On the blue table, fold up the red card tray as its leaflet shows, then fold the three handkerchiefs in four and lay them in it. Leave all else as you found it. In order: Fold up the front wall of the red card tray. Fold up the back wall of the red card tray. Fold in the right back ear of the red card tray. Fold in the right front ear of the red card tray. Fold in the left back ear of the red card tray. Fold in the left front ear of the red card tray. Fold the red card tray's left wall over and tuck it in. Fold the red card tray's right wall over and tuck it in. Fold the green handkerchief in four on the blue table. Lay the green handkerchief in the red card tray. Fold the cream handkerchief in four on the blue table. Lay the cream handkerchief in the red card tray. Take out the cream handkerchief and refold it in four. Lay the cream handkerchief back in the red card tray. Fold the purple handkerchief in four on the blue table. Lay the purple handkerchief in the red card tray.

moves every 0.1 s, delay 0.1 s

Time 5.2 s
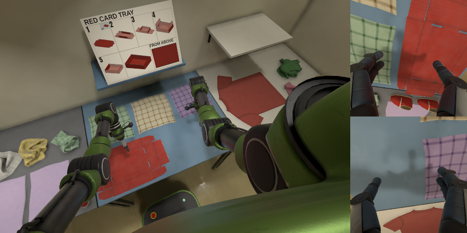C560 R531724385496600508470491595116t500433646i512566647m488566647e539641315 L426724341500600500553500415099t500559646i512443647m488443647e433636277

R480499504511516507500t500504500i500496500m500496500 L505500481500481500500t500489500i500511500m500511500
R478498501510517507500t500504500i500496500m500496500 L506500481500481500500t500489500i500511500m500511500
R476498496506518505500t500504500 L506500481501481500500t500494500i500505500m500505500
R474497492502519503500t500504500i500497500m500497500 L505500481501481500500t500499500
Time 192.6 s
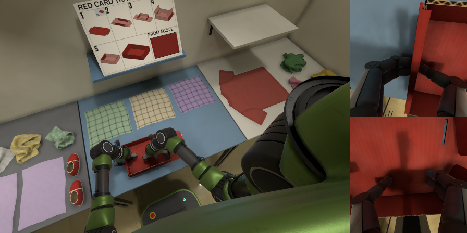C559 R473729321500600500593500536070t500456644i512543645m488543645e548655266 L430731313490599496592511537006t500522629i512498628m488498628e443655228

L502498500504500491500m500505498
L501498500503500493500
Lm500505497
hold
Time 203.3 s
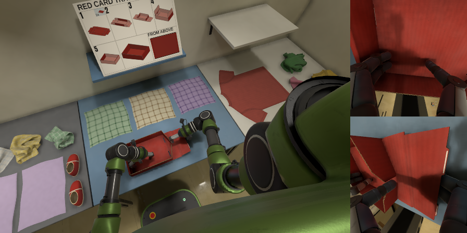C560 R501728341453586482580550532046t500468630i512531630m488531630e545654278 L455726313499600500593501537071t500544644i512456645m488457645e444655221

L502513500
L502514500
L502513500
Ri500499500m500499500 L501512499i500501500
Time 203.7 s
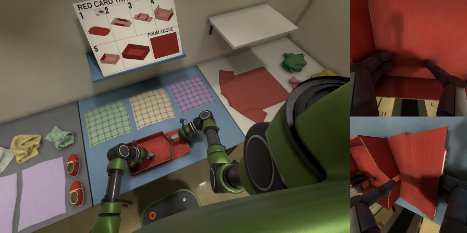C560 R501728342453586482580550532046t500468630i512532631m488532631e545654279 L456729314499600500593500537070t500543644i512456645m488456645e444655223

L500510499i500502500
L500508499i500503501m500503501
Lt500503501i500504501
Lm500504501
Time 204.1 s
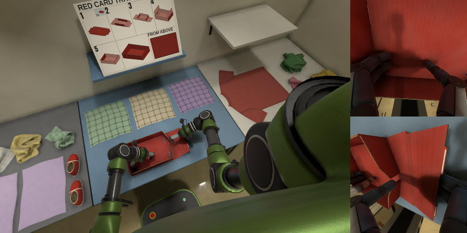C559 R501728342453586482580550532046t500468630i512532631m488532631e544654279 L456729314499600500593501537071t500542644i512455645m488455645e444655224

Lt500504501i500505501
Ri500498500
Rm500498500 L500508499t500504501m500505501
Lt500504501i500506500
L500508499t500505501
Lm500505500
R500498501 L500507499
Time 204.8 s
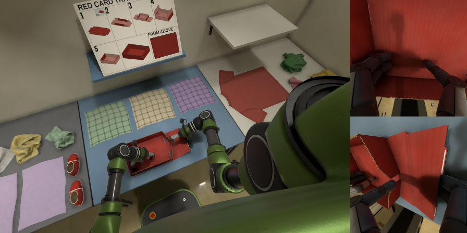C559 R501728342453586482580550532046t500468630i512531631m488531631e545654279 L456729314499600500593501537069t500543644i512457645m488456645e444655223

R500496501500499499500 Lt500505501m500506500
R500494501i500499499
R500493501
R500492500m500499499 Li500500501m500503501
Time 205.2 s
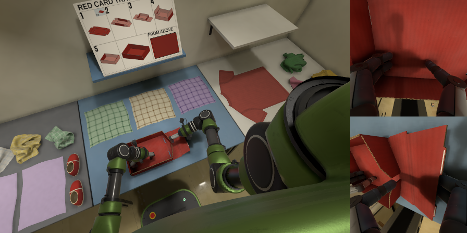C560 R501727342454587481580550532046t500468630i512531631m488531631e545654279 L456729314500600501593500537068t500545644i512460645m488459645e444655223

R500492500 Lm500502501
R499492500 Li500499501m500501501
R499492500 Lt500503500
R499492499 Li500498500m500500501
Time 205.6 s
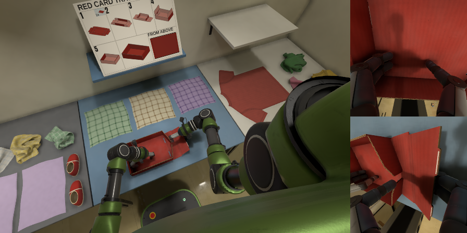C559 R501725342454587481580550532046t500468630i512531631m488531631e545654278 L456729314499600501593500537068t500545645i512460645m488459645e444655223

R499492499 Lt500503500i500497500
R499492499i500498499
R498492499 Li500497500m500499501
R498492499m500498499 Lt500503500i500497500
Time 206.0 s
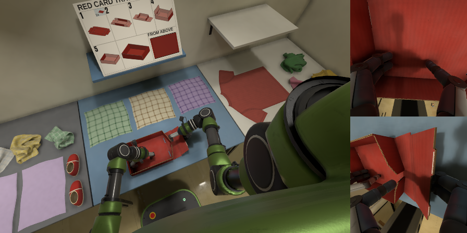C560 R501723342454587481580550532046t500468630i512532631m488532631e544654277 L456729314499600500593501537069t500545644i512459645m488459645e444655223

R498492499 L500508497t500502500i500497500
R498492499i500497499m500497498 Lm500498500
R497492498 Lm500498501
R497491498
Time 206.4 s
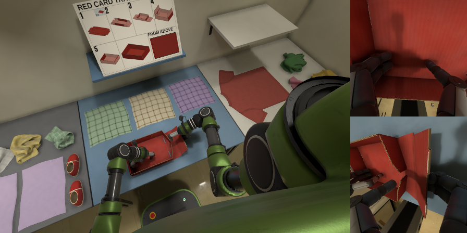C560 R500720342454587481580550532047t500468630i512532631m488532631e544655276 L456729314499600500593501537070t500544644i512457645m488458645e444655223

R497492498 Lm500498501
R497493499m500496499 Li500499501
R498495499i500496499
Lt500503501m500497501
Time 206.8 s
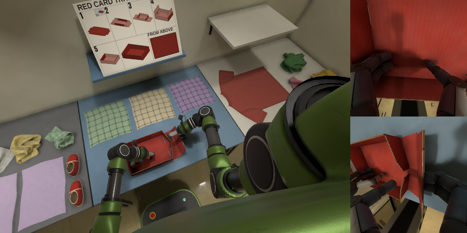C560 R499718341454587481580550532046t500468630i512532631m488532630e544655275 L456729314499600500593501537070t500544644i512457645m488458645e444655223

hold
hold
Lt500503501m500497501
R499501499 Lm500496501
R498502499
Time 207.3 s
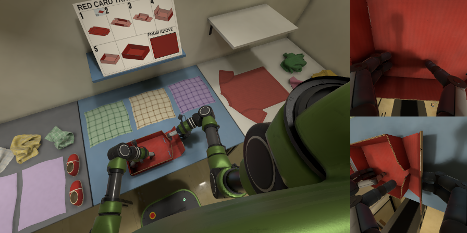C560 R499717341454587481580550532046t500468630i512531631m488531630e544655275 L456729314499600501593500537070t500544644i512456645m488458645e444655223

R497504498500500501500
R496506498i500498499
R496507497499500501500m500498500
R496507498 Li500500501m500496501
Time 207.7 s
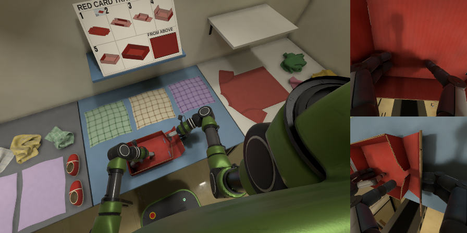C559 R498719341453586481580551532045t500468630i512530630m488530630e544655275 L456729314499600501593500537070t500544644i512456645m488458645e444655223

R496507498499500501500m500498501 Li500501500m500495501
R496507498i500499500 Lt500504500
R496507497500500501500m500498501
R495506497m500498500
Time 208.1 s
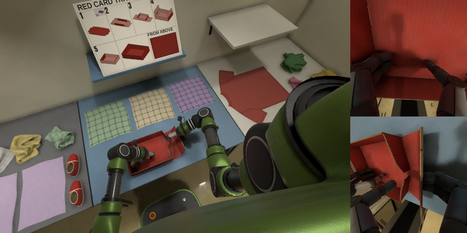C559 R497721341452585480579552532045t500468630i512530630m488530630e544655276 L456729314499600501593500537070t500544644i512456645m488458645e444655223

R494506497i500499501m500498500
R494505497m500498500 Lm500494501
R494505496
R493505496
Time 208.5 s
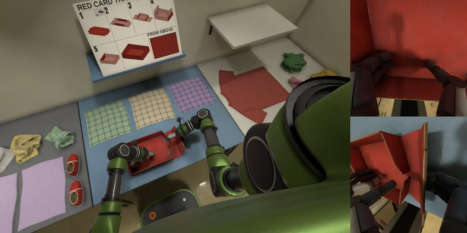C560 R496723340452585480579552532047t500468630i512532631m488532631e544654276 L455729314499600500593501537070t500544644i512456645m488458645e444655223

R492504495
R491502495 Li500502500
R493499496i500496500
R494496496m500495499
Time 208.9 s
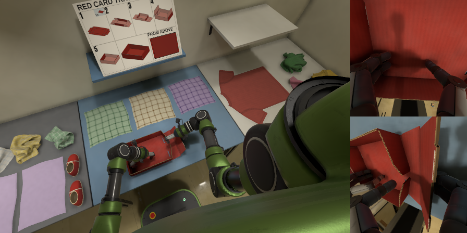C560 R495724339452585480579552532048t500468630i512533631m488533631e544655276 L455729314499600500593501538072t500544644i512456645m488454645e444655223

R494495496i500495499 Lm500499501
R494495496i500494499m500493498 Lt500505501i500502500
R495495497i500493498m500492498 Lm500501501
R496496497i500492498m500491497 Lm500503500
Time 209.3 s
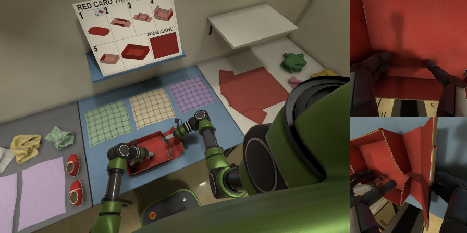C560 R493723338452585480579552532050t500468630i512535632m488535632e544655275 L455729314499600500593500538072t500543644i512457645m488452645e444655223

Ri500491497m500490497 Lm500504500
Ri500490497m500489497 Li500499500m500505500
Ri500490497m500489496 Lm500506500
Ri500490497m500489496 Lm500507500
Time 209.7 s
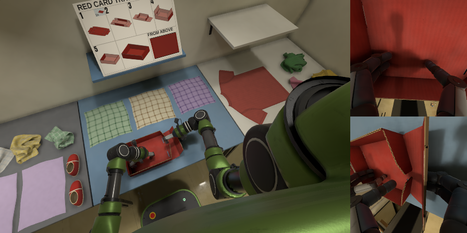C560 R493722338452585480579552532049t500468630i512534631m488534631e544655275 L455729314500600501593500537072t500544644i512458645m488452645e444655223

Ri500490497m500489496 Lm500508500
Ri500490497m500489496 Lt500506501m500507501
R497498498500500500500i500490497m500489496 Lm500507501
Ri500490497m500489497 L501508497
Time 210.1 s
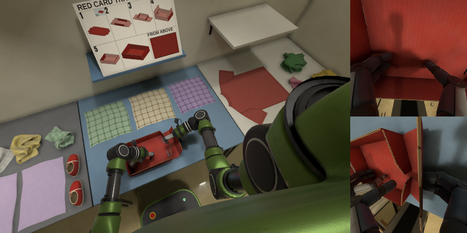C560 R493722338451585480579552532047t500468630i512532631m488532630e544655275 L455729314500600501593499537070t500544644i512458645m488455645e444655223

Rt500504500i500495499m500494499
R499498499502500500500t500505500i500499500m500498500 Lm500507500
R500499500504500499500t500505500m500499500
R503499502508500499500t500505500i500499500m500499500 Lt500506500m500508500
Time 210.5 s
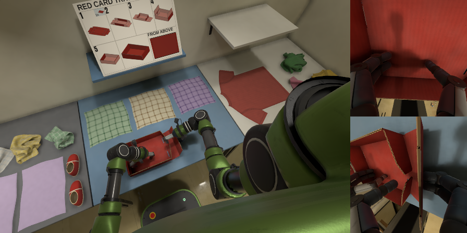C560 R493722339451585482579552533045t500472630i512535631m488535632e544655274 L456729314500600501593500537070t500544645i512457645m488456645e444655223

R506500504512501498500t500503499i500495499m500495499 Lt500506500
R508500507515501497500t500507496i500490497m500490497
R510501508517501497500t500511493i500486496m500486496
R511502508518501496500t500511493i500487495m500488496
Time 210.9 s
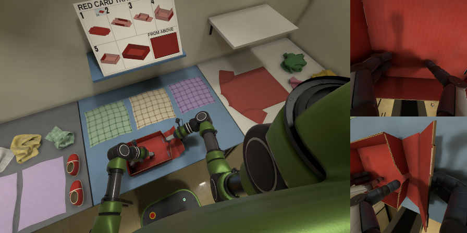C559 R495723341453588493580546539035t500478627i512531631m488530630e545655271 L456729314499600501593500537071t500545644i512458645m488456645e444655223

R510503507519501497500t500510496i500487496m500489497
R509504506519502496500t500506500i500491498 L501508497t500505500m500508501
R508506505519503497500t500489507i500501503m500502503
R507507504518504497500i500504504 Li500498501
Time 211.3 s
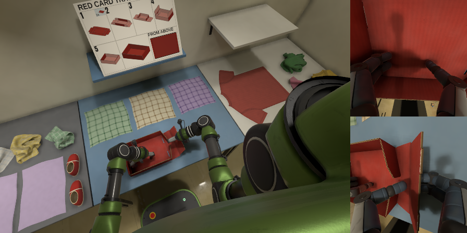C559 R499724344457589517583531547015t500487624i512519629m488518628e546655261 L456729314499600501593501537071t500545644i512458645m488457645e444655224

R506508504518505497500i500505503
R505508504517504497500i500503502 Lt500504501
R505507504515504498500 L502508497t500503500
R504505502512503498500 Li500498500
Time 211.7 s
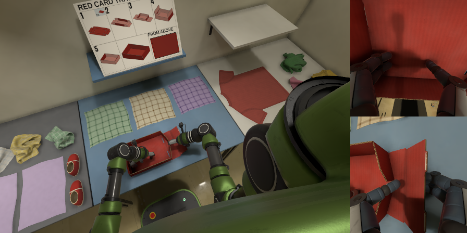C559 R501727346461585537586519548030t500476629i512525632m488522630e547654254 L455729315499600500593501537071t500545644i512457646m488457645e444655224

R503504501508502499500i500499499
R502502501505501499500
Ri500498498 Lt500503501i500498500
hold
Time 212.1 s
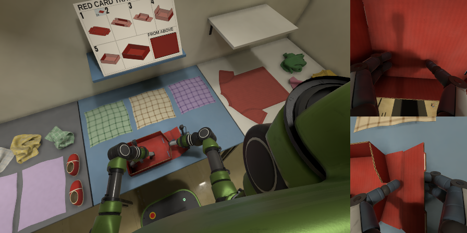C559 R502728347463582544587514547030t500476629i512524632m488522630e547653251 L456729314499600500593501537071t500545644i512457645m488457645e444655224

hold
R499501499 Lt500502501i500501500
R498501499
R497502499
R495503499i500499499 Lm500508500
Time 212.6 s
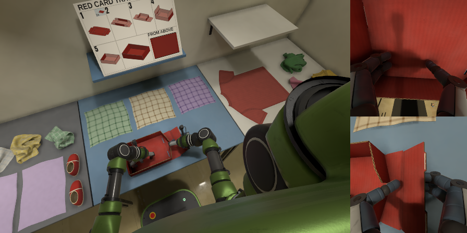C559 R501728347463582544587514547030t500476629i512524631m488522630e547653251 L456729314499600500593501537071t500545644i512456645m488457646e444655224

R494503499
R494503498i500498499 Lt500502500
R494502498
R494503498i500498500
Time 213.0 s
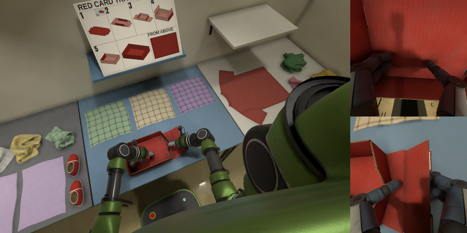C559 R500729346463582544587514547030t500476629i512524630m488522630e548653251 L456729314499600501593500537071t500545644i512457645m488457645e444655224

R494503498 Lm500508500
R494502497
R493501497500501499500
R493501496501501498500t500499501 Li500501500
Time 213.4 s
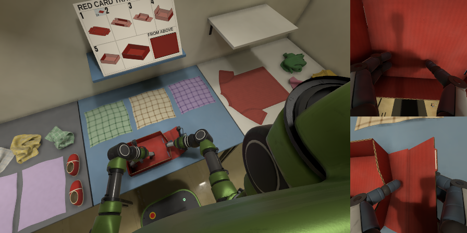C559 R497730346463582544587514547029t500477628i512523631m488522630e548653251 L455729314499600501593501537071t500544644i512456645m488457645e444655224

R492500497 Lt500502501
R492500497501502498500t500499502
R491500497 Lt500502501
R501501501500501500500t500498502i500494498 Li500502500
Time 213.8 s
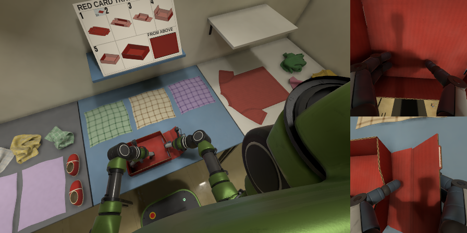C559 R495729344465583544588512547032t500477629i512527632m488524631e549653250 L455729315499600501593500537069t500543644i512456645m488458645e444655224

hold
R502502503501501501500i500491496
Ri500493496 Lt500503500m500506500
Ri500493496 Lm500505500
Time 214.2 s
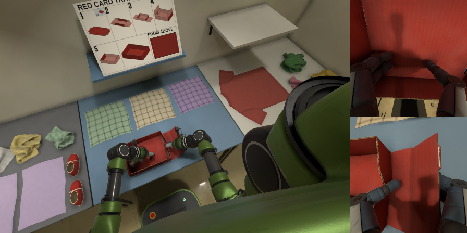C559 R496729345464582544587513547032t500475630i512525632m488523630e549653251 L456729315500600501593500537069t500544644i512457645m488459645e444655224

Ri500493496m500499500
Ri500493497 Lm500504500
Rt500501500i500493497 Lm500503501
Rt500501500i500493497
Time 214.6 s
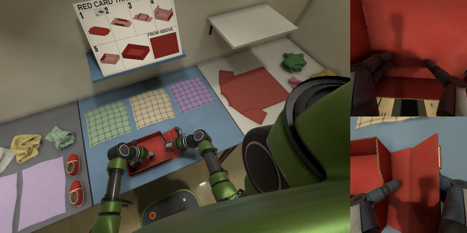C559 R496729345464582544587513548031t500475630i512524631m488523630e548653251 L455729315499600501593500537069t500544644i512457645m488459645e444655224

R497501500501503499500i500493497m500498501 L501509497t500503501
R497501500501504498500 Lm500502501
R497501500501505496500t500499500i500493497m500498500
R497501500502506494500 L500509496
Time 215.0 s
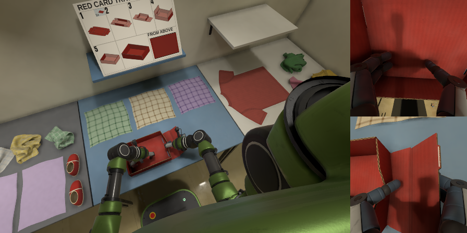C559 R496729345465583544588512547030t500477629i512524631m488523631e549653251 L455729315499600501593500537069t500543644i512457645m488458645e444655224

R496500500502507492500i500493497
R496500499502509491500 Lm500502501
R494500499502509491500t500498502
R493499499501508492500 Lt500505500
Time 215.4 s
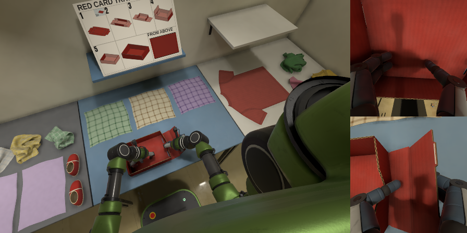C559 R496729344476585547591503541028t500477628i512522631m488523631e552652249 L455729315499600501593500538068t500543644i512458645m488458645e444655224

R492498500501506493500 Lm500501501
R492498501501505494500t500498503i500495497
Rt500498502
R495500502t500498502m500499499 Lt500504501i500500501m500500502
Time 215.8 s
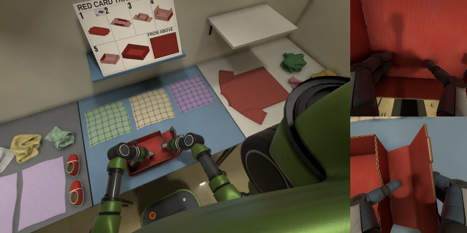C559 R495728343484586548593497537029t500476629i512523631m488522631e553652249 L455729315499600501593501537069t500544644i512458645m488458645e444655224

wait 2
Lm500499501
hold
R497501502500503500500m500501500 L500509496
R497500502498502500500m500501500 Lt500503500i500500499
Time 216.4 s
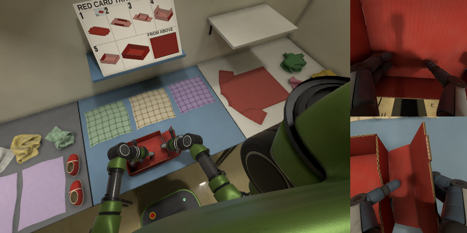C559 R494728343485586548593496537030t500475630i512523631m488522630e554652249 L455729315499600501593501537070t500544644i512457646m488458646e444655224

R497499501495501501500 Lm500498500
R496497500491499502500
R496495500489499503500t500501500m500499500
R496494498488498504500 Lm500498501
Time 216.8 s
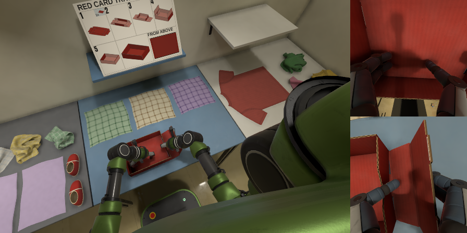C559 R494727343483589542593500537032t500474631i512523630m488523630e553653250 L455729315499600501593500537070t500544644i512458645m488458645e444655224

R497495497488497504500t500501499i500494498
R496495497487497504500 Li500499501
R496495497487497504500
R495495497486497504500i500495499 Lm500497502
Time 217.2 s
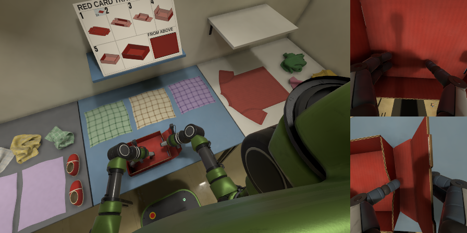C559 R493725341477594526591511540029t500476630i512522629m488522630e549654255 L456729314499600501593500537070t500544644i512458645m488458645e444655224

R495495497486498504500m500501500
R495495497486498504500 Lt500503501
R495496497486498504500i500496500
R495496497487498504500i500497500 Li500498500m500496501
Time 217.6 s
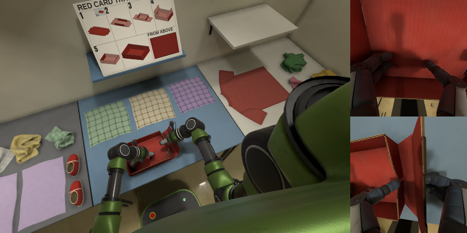C559 R492724340472595510589523539030t500476630i512521629m488523630e547655261 L456729315499600501593501537069t500544644i512457646m488458645e444655224

R494496497488498504500
R494496497489498504500i500497500
R494496498490498504500
R494496498491499505500i500498501
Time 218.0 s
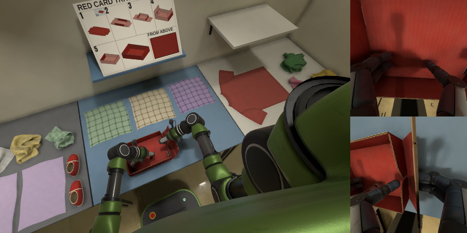C559 R490722339467594496587532537030t500476630i512522630m488523630e545655267 L456729314499600501593500537070t500544644i512457645m488458645e444655224

R494496498492499505500
R494496498493500505500 Lm500496501
R495496498493500504500i500498500m500499500
R495497498494500504500i500499500
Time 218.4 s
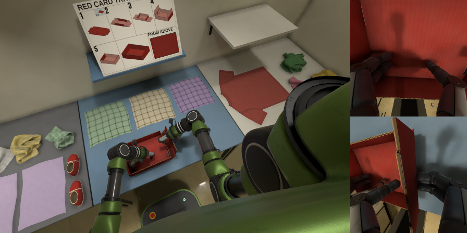C559 R488721338462592489585539535030t500476630i512522631m488524630e544655270 L456729314499600501593500537070t500544644i512457645m488458645e444655224

Lt500504500m500495501
hold
hold
R498499498t500495499i500505500m500504500
R496499498499499501500t500492499i500510500m500508500 Li500499500
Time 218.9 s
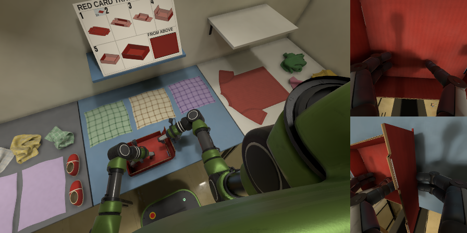C559 R487720338460590485584543533030t500475630i512522630m488524630e544655271 L456729314499600500593501537070t500544644i512457645m488458645e444655224

R495498496499498502500t500493500i500511500m500509500 Li500499500m500495500
R493497496499498502500i500508500m500507500 Li500499500
R492497494499498502500i500505500m500504500 Li500499500m500494500
R491496494498499503500i500502500 Li500500501m500494501
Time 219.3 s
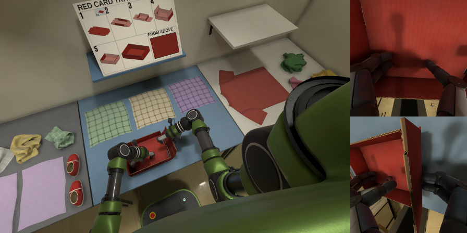C560 R486719337458589483583545534049t500468630i512534630m488534630e544655272 L456729314499600501593500537070t500544644i512457645m488458645e444655223

R490497494m500499500 Li500500501
R490498495i500498500
R492499495i500497500m500497500
R494500496500500500500m500496501
